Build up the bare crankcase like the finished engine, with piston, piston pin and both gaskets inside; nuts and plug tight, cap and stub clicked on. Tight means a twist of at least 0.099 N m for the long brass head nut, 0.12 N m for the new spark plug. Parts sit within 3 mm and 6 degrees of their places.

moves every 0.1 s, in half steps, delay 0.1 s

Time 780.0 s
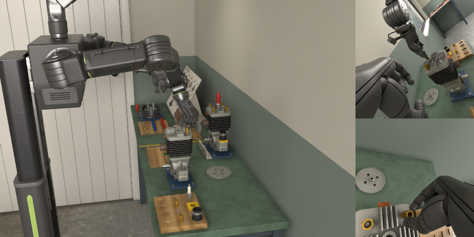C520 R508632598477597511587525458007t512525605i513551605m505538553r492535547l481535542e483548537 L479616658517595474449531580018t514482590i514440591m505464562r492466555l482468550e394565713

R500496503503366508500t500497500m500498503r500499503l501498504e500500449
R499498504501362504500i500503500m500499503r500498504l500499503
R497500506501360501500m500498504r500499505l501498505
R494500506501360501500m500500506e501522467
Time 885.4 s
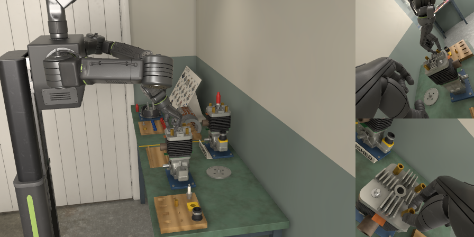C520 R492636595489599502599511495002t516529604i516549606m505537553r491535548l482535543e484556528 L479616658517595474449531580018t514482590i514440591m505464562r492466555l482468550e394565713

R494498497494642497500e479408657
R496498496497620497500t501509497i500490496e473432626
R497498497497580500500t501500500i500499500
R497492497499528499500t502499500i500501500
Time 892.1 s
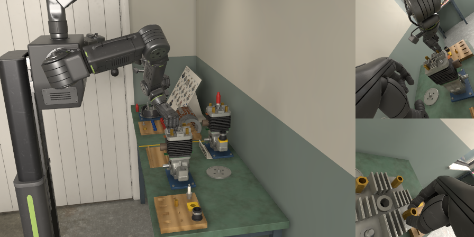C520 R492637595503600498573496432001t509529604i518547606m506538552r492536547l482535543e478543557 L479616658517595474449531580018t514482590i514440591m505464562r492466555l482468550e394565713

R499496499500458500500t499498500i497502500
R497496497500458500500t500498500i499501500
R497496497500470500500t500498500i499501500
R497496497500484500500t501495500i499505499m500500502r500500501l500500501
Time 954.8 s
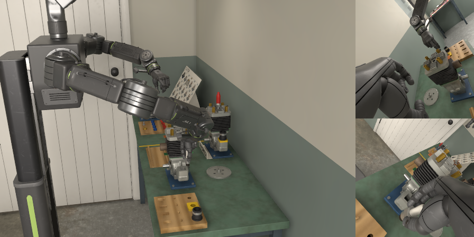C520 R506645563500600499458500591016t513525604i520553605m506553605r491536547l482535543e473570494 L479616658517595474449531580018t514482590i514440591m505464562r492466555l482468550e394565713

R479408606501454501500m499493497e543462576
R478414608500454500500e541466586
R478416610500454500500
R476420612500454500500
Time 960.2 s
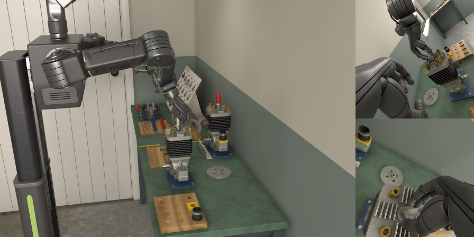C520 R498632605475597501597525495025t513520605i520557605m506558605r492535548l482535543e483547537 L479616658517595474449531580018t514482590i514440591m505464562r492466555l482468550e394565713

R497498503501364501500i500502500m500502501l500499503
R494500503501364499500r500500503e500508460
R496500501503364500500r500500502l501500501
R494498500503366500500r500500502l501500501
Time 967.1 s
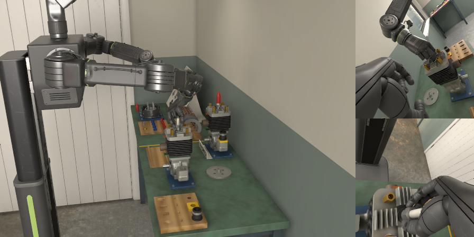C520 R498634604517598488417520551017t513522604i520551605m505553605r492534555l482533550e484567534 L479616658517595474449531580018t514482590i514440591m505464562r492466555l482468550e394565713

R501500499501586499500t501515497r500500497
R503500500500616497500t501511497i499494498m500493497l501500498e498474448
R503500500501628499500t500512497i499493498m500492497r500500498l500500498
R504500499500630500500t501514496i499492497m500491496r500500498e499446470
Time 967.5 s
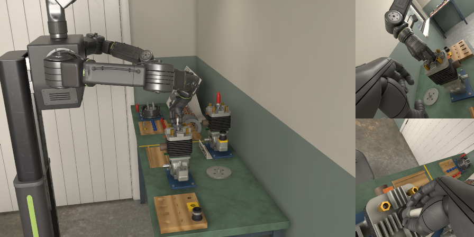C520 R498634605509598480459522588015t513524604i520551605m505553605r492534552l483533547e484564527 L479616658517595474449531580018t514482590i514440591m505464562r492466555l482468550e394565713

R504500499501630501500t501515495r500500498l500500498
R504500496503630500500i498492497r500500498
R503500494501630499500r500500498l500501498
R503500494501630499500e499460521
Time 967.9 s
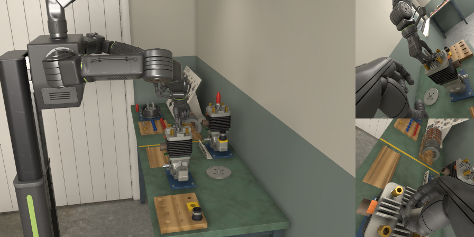C520 R498634605492598480533521592015t513525604i520551605m505553605r492534550l482533545e483554525 L479616658517595474449531580018t514482590i514440591m505464562r492466555l482468550e394565713

R503500494501632499500r499501498l500501498
R503500492501632499500
R501500490501632499500e503506540
R500500492499630499500
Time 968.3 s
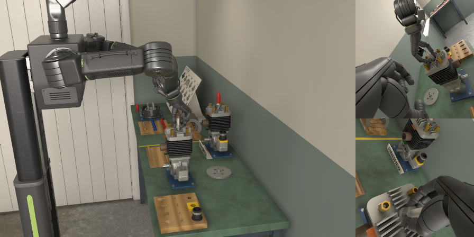C520 R498634605481598492588521543015t513524604i520551605m505553605r491535548l482534543e483552530 L479616658517595474449531580018t514482590i514440591m505464562r492466555l482468550e394565713

R500500492499630499500r500501499l500501499
R497500492499630499500e497494574
R496500490499624499500t500511497i499494498m500493497e492474582
R496498493499590499500t500504499i500498499m500498499l500499500e489464571
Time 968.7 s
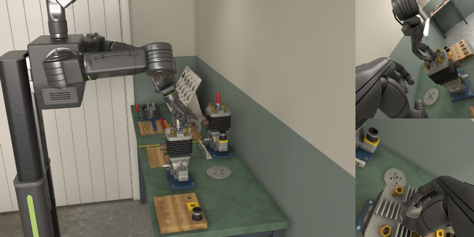C520 R499634605480598507593521469015t514524604i520550605m505552605r491535547l482535543e483551541 L479616658517595474449531580018t514482590i514440591m505464562r492466555l482468550e394565713

R496496493499548499500t500499500i500501500m500501500r500499501e492476542
R496490496500500500500t500499500i500502500m500501500l500499501e496482510
R499482496501464501500t500498500i499502500m500502500e499480487
R500484500503424506500t500498500i499502500m500502500e501484462
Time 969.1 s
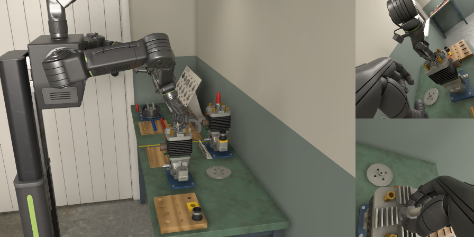C520 R499633604482598509588521457019t514522604i520553605m506554605r492535548l481534543e482547544 L479616658517595474449531580018t514482590i514440591m505464562r492466555l482468550e394565713

R500490500501396510500t499496500i500506500m500505500r500500501l501500501e506502443
R500496503501376510500i500506500m500505500r500499503l500500502e506508441
R500498503500370506500t499498500l501499503
R497498503501368501500l501498503e501504453
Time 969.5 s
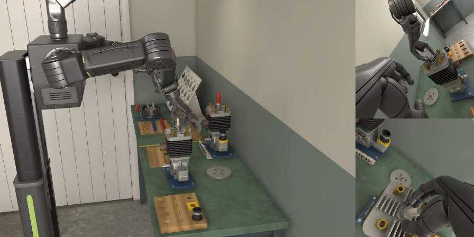C520 R499632604475597494594526520028t513519604i520559605m506559605r492534550l482534545e483547535 L479616658517595474449531580018t514482590i514440591m505464562r492466555l482468550e394565713

R494498503503368500500r500501504l501499504
R493498501503368500500
R494498500503368500500
R494500500501368501500r500500502l500500501
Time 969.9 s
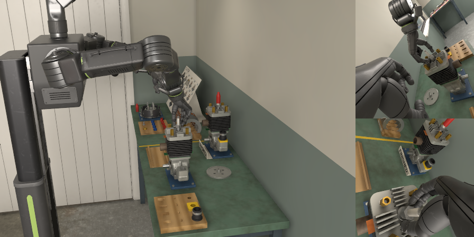C520 R498632604486597478552526581029t513518604i520560605m506560605r492534554l482533549e483549528 L479616658517595474449531580018t514482590i514440591m505464562r492466555l482468550e394565713

R494498500503368500500l500500501
R494498497508368500500e504564490
R493500496513368501500
R494504494511368503500
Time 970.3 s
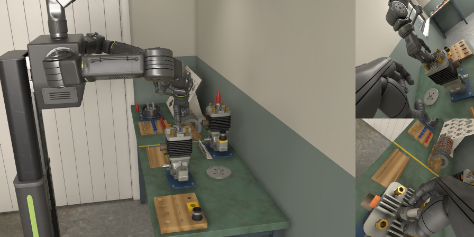C520 R498632605504597477479523595029t513518604i520560605m506560605r492534555l482533550e484558526 L479616658517595474449531580018t514482590i514440591m505464562r492466555l482468550e394564713

R494512494507370501500t500502500i500498500m500498500e501558538
R496512496503388500500t500504500i500496500m500495500e500538548
R494510497501412501500e500522548
R497504497500446500500t500504500i500496500m500495500
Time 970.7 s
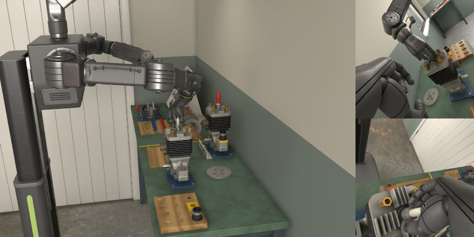C520 R498634604515598487423520560022t513521604i520557605m506556605r492534555l482533550e484566532 L479616658517595474449531580018t514482590i514440591m505464562r492466555l482468550e394564713

Ri500496500m500495500
Rt500499500i500497500m500495500
Ri500496500m500495500
Ri500496500m499500500
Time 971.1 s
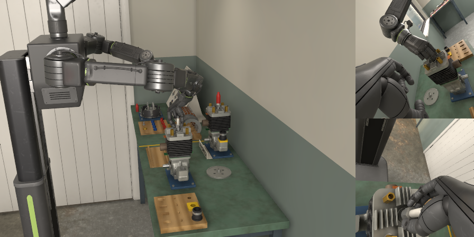C520 R498634604516598489416520551019t513521604i520552605m506552606r492534555l482533550e484567534 L479616658517595474449531580018t514482590i514440591m505464562r492466555l482468550e394564713

R500500497500508500500
R500500497500548500500t500504500i500500499m500497499
R503500497501594499500t500511498i499497499m500493498r500500498l500500499e500484452
R504500499501630499500t501517495i499494497m500490496l501500498
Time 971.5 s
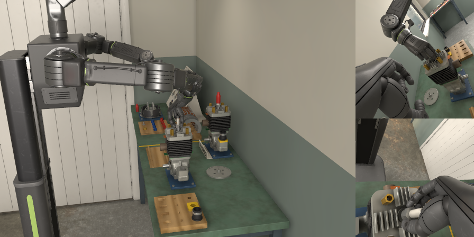C520 R498634605514598485431520569017t513523604i520551605m505553606r492534555l482533550e484566531 L479616658517595474449531580018t514482590i514440591m505464562r492466555l482468550e394565713

R504500499501642499500t501516495i499492498m499489496r500500497e500452452
R504500499503642500500m499489495l501500498
R503500497503636500500r500500498l500500498e497428494
R503500494503634500500r500500498l500500498e497448500
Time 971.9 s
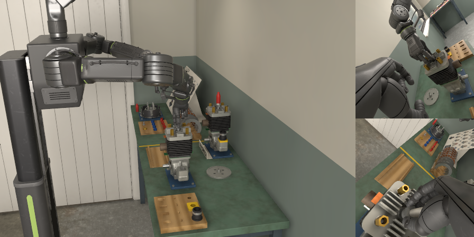C520 R498634605499598480505520598014t514524604i521550605m505552605r492534552l483533547e483557525 L479616658517595474449531580018t514482590i514440591m505464562r492466555l482468550e394564713

R503500494503636500500i498493497r500500498l500500498
R501500493501640499500
R503498492501644499500m500490496r500500498l500501498
R504498490500646497500
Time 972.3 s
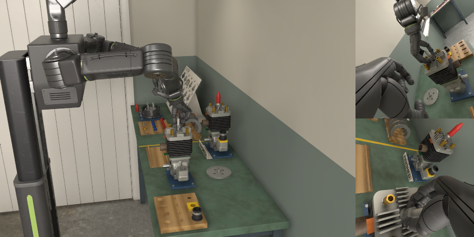C520 R498634605484598488574520564014t510525604i520549604m506553605r492534550l482533545e483553527 L479616658517595474449531580018t514482590i514440591m505464562r492466555l482468550e394565713

R504498487500648497500e503506559
R503498486499648496500t507514496i499495499r500501498l500501499e500492579
R500500486499646496500t507512497i499496499e493464600
R496498490497614497500t500506498i499497499m500495498r500500499e489458591
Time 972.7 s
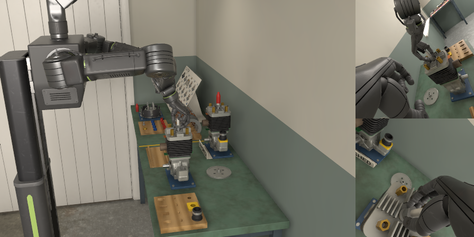C520 R499634604481598504597519484014t515524604i520550605m505552605r492535548l482534544e483553538 L479616658517595474449531580018t514482590i514440591m505464562r492466555l482468550e394565713

R496498493497570497500t493501499i500499499m502501500r500499501l500499501e490470564
R496492496499516499500t493500499i500500499m501503500e494482523
R497484497500476500500t495499499i500501499m501503500
R499482496501436504500t497499500i499501500m500502500
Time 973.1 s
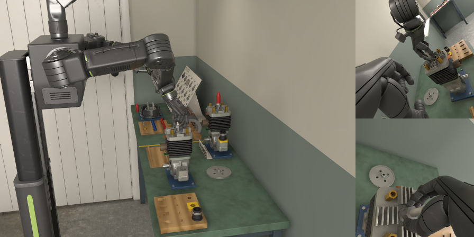C520 R499634605483598508590518461019t510522604i521552604m507555606r492534549l482533544e482548544 L479616658517595474449531580018t514482590i514440591m505464562r492466555l482468550e394565713

R499486499501404510500t498497500i499502500m501503500e506504441
R499494501501384510500t501496501i499506501m500505500r500500502l500500501e507516431
R497498503501374507500t502497501i500507501m499504500
R497500503500372503500t503498501i500507501r500501504l500500503e501508450
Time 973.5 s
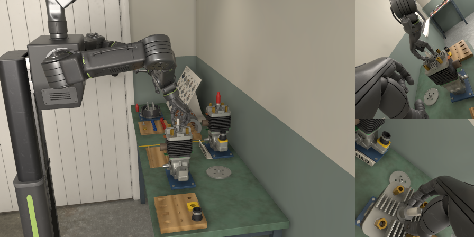C520 R498632604477597495595523520027t510519604i520558605m507560606r492534550l482533545e483548534 L479616658517595474449531580018t514482590i514440591m505464562r492466555l482468550e394565713

R496500501500370500500i500503500r500500503
R496498501501372499500t502500500r500500503l500500503e499502470
R494498500503372500500i500499500
R496498501503372500500r500500502l501500502
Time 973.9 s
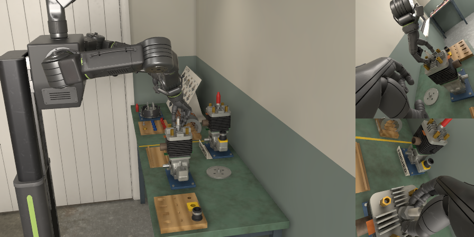C520 R498632604487597480554524581029t512519605i520561605m506560606r492534554l482533548e483549528 L479616658517595474449531580018t514482590i514440591m505464562r492466555l482468550e394565713

R496498499503372500500
R494498497506372500500m499500500
R494498494511370503500
R494504494511370503500e501572513
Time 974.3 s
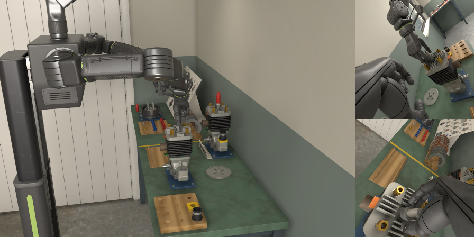C520 R498632604503598478483522596029t512519604i520560606m505560606r492534555l482533550e483559525 L479616658517595474449531580018t514482590i514440591m505464562r492466555l482468550e394565713

R494510494508370503500t500501500i500498500m500498500e501558538
R494512497504384501500t500505500i500494500m500494500e500540551
R496510499503404500500e500528551
R497506497500438500500t500505500i500494500m500494500
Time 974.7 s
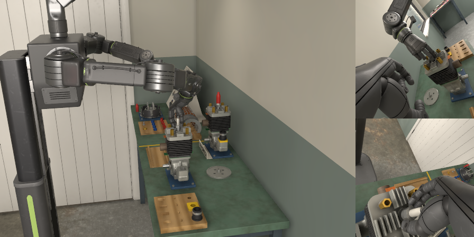C520 R498634604513598488424518563021t513522605i520556606m505556606r492534555l482533550e484567531 L479616658517595474449531580018t514482590i514440591m505464562r492466555l482468550e394564713

R499504496500468500500t500502500i500494500m500494500
Rt500499500i500494500m500494500
Rt500502499i500499499m500498499
Rt500510498i500497499m500497498r500500499
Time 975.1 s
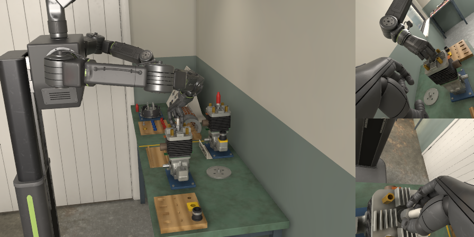C520 R497634605514599490416517551018t513521605i520551606m505552606r492534555l482533550e483568534 L479616658517595474449531580018t514482590i514440591m505464562r492466555l482468550e394565713

R501502496t501518495i499495497m500494496r500500497l500500498
R500500497500534497500t501520494i499492497m500492496
R501500499500582497500m500491496e500484458
R501500499500622497500r500500498l500500498
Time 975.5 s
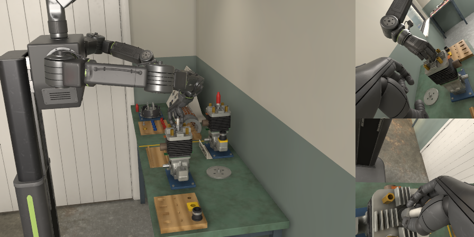C520 R498634604513598487426518565015t513524604i520551605m505552605r492534553l482533548e483567531 L479616658517595474449531580018t514482590i514440591m505464562r492466555l482468550e394565713

R504500499501640499500m499490496r500500498e498452445
R503500497503640500500i498492498r500500498l501500498
R503500497503636500500
R503500497503630500500r499500498l500501498e497444497
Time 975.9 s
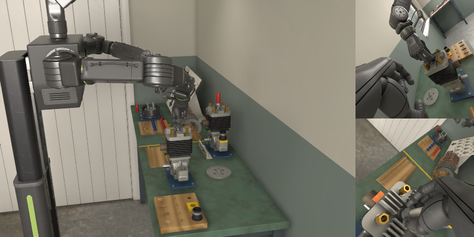C520 R498634605500598481498519598014t513525604i520551605m505553605r492534551l483533546e483558524 L479616658517595474449531580018t514482590i514440591m505464562r492466555l482468550e394565713

R501500496503630500500e499470501
R503500494503632500500
R501500493503638497500r500501498l500501498
R501500493501642496500e506520537
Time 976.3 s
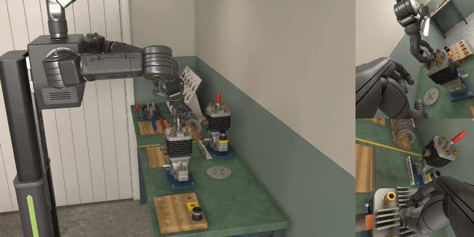C520 R498634605487598488568518571014t513525604i520551605m505553605r491534549l482534544e483555524 L479616658517595474449531580018t514482590i514440591m505464562r492466555l482468550e394565713

R501500493501644496500e504510558 Le501504499
R499500493500646497500e502482583
R497500492500646497500e496468600
R497500492499632499500t500511497i499494498m500493498r500501500e489454605
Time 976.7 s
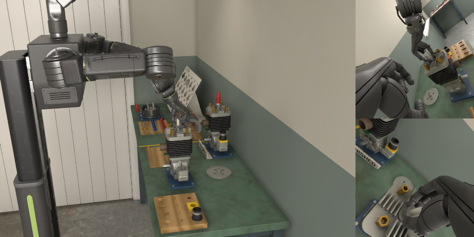C520 R498634605483599502598517494014t513525604i520551605m505553605r492535547l482535543e483553536 L479616658517595474449531580018t514482590i514440591m505464562r492466555l482468550e394565713

R496500493497592497500t500503500i500499500m500498500r500501500e489468576
R497496494499544499500t500499500i500501500m500501500r500499500e493482541
R496490496499494499500t500499500i500502500m500502500r500499500
R499484496500456503500t500498500i500502500
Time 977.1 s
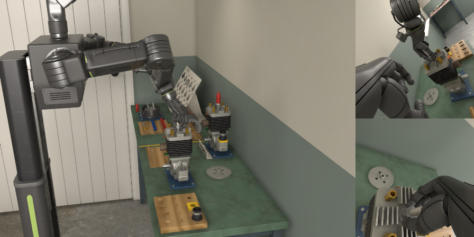C520 R498634604486599507589516458018t513523605i521553606m505555606r492534547l482535543e482549545 L479616658517595474449531580018t514482590i514440591m505464562r492466555l482468550e394565713

R499486499501420507500t500498500i499502500m500502500
R500490500501394510500t500494500i499507500m500505500r500500502l500500501e506506432
R499496501500378508500t500496500r500499503l501498502e504510431
R499498501500372506500t499497500r500500506l500498504
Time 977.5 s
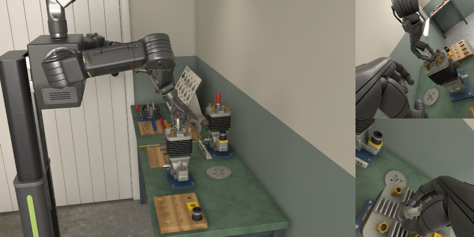C520 R498632604480598498597521511027t513519605i520559606m505559606r492534549l482535544e483548535 L479616658517595474449531580018t514482590i514440591m505464562r492466555l482468550e394565713

R497498503501370501500i500501500r500500505l500499503
R496500501501370501500r500500503l500500502e499500462
R496498501503372500500r500500502l500501503
R496498501503372500500r500500502
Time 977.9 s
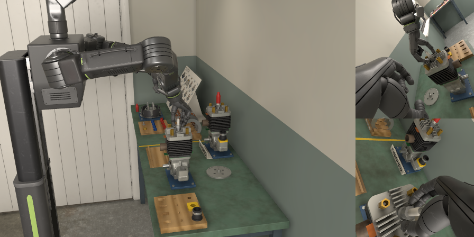C520 R498632604486597483561522576029t513518605i520560606m505560606r492534554l482533547e483548528 L479616658517595474449531580018t514482590i514440591m505464562r492466555l482468550e394565713

R496498499503372500500l500500501
R496498499504372499500l501499502
R496498496508372500500
R496500496513372501500l500500501
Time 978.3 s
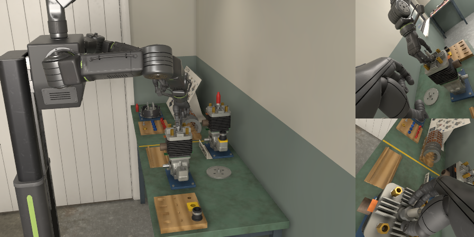C520 R498632605501598479492521597029t513518605i520560606m505560606r492534555l482533550e483557524 L479616658517595474449531580018t514482590i514440591m505464562r492466555l482468550e394565713

R494506494510370504500e501568527
R494510494506376503500t500505500i500495500m501495500e503550551
R494510497504394501500t500506500i500494500m501494500e503532559
R496508499503418500500i500493500m500494500l500499500
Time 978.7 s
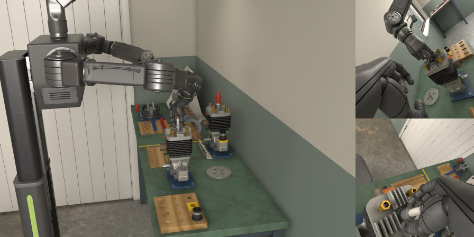C520 R498634604511599488428516568023t513521605i520556606m506556606r492534555l482533550e484567530 L479616658517595474449531580018t514482590i514440591m505464562r492466555l482468550e394565713

R497504497501452499500t500505500i500493500m500498500
Rt500499500i500493500
Rt500506499i500497499m500497499
Rt501514496i499495498m500493497r500500498l501501498
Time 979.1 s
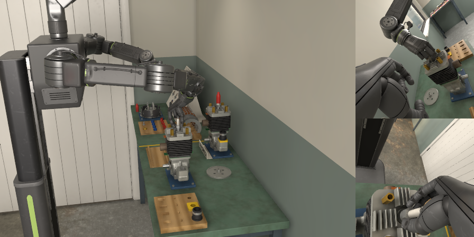C520 R497634605513599492416515551019t513521605i520551606m505554606r492534555l482532550e483568534 L479616658517595474449531580018t514482590i514440591m505464562r492466555l482468550e394565713

Rt502521493i499493496m499491496
R500502497499514499500t502519494r500500497
R501502499499558499500t502519494i499491497m499491497l500500498
R503500500500604500500t501518494i498492498r500500498e498480445
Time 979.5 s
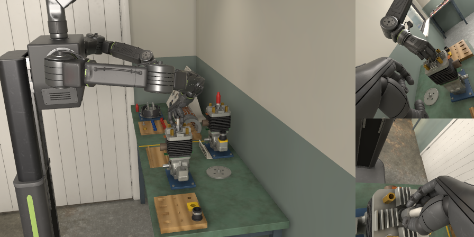C520 R498634604512599490421516559014t513525604i520550605m505552605r492534553l482533548e484568532 L479616658517595474449531580018t514482590i514440591m505464562r492466555l482468550e394565713

R503500500501634499500m500490497r500500498l500500498
R503500500503642500500e497442449 Le503500500
R504502499503636500500m500490496r500500498l500501498
R503502497503628500500
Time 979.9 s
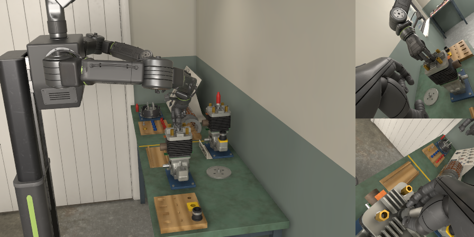C520 R498634605502599484488516598014t514525604i520551605m505552605r492534551l482534546e483559523 L479616658517595474449531580018t514482590i514440591m505464562r492466555l482468550e394565713

R501502496503624500500t500517494r500500498l500501498e497470489
R501502496503624500500
R503502494504630499500
R501500493503638497500t500517494r500501499l500501499
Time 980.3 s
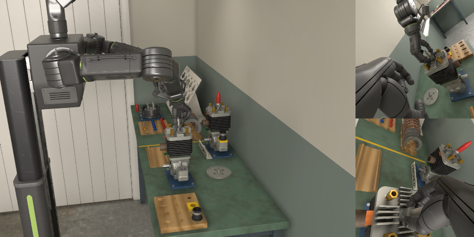C520 R498634605490599487557516581014t514525604i520551605m505552605r492534549l482535544e483556522 L479616658517595474449531580018t514482590i514440591m505464562r492466555l482468550e394565713

R501500493501644496500e506524545
R500500494500646497500e506500574 Le503500500
R499502493500646497500e502468600
R497500492499644499500t498517494r499501499e492436624
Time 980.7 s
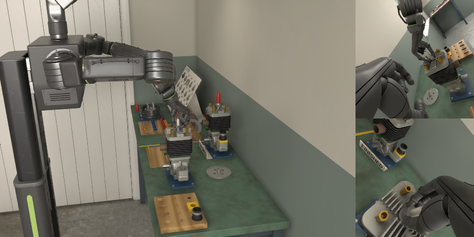C520 R498634605485599499598515510014t514525604i520551605m505553605r492535548l482536543e484556532 L479616658517595474449531580018t514482590i514440591m505464562r492466555l482468550e394565713

R497500492499622496500t499509498i499496499m500495499r500501500e485436615
R497500494497580497500t501500500i500500501m500500501r500499500e486460579
R497496494499528499500t500499500i500501500m500501500r500499501
R497488494500484500500t500499500i500502500m500501500
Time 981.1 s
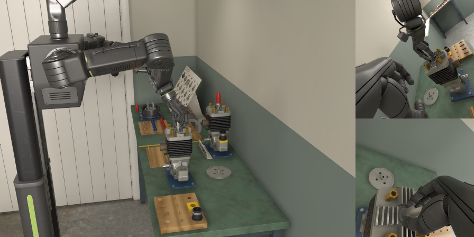C520 R499634605488599506589514457017t514524604i520551606m505554606r492534548l482536543e482548547 L479616658517595474449531580018t514482590i514440591m505464562r492466555l482468550e394565713

R499486496503446503500t500498500i500503500m500502499
R499488499503410508500t500498499i500503499m500502499e506496441
R499494501501386510500t500494499i499508499m500506499r500500502l500498502e507506425
R499496501500376508500t499496500i500506499m500505500l500499502
